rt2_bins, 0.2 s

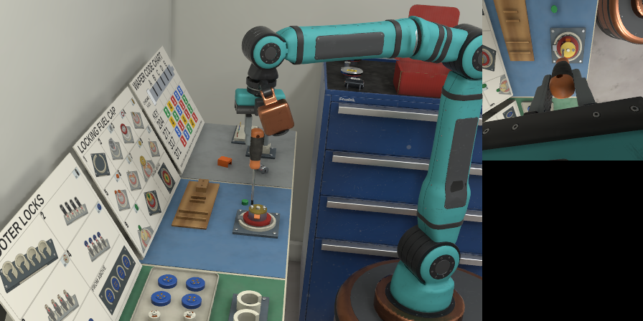R 604 77 1034, 1 -1 -100, -100 4 -1, 31. Camera 905 1481 1627, -17 -90 -41, -99 16 5

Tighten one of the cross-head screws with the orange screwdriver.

0 128 128 128 128 128 212 205
